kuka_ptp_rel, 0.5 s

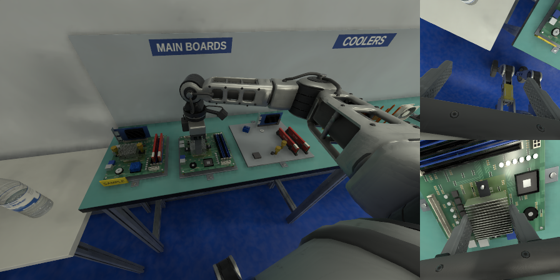R joints 84 34 -87 93 -95 90 -18, 473 -136 47, 0 0 -100, -97 23 0, 55. L joints 111 65 -85 101 104 -111 39, 403 330 234, 0 0 -100, 0 -100 0, 110. Torso joints 386. Base. Camera 117 -33 407, 68 -29 -68, -39 -92 0

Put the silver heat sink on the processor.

R: PTP_REL {A1 -0.15, A2 -0.04, A3 -0.06, A4 -0.09, A5 -0.08, A6 -0.12, A7 -0.06}
R: GRIP(66.0)
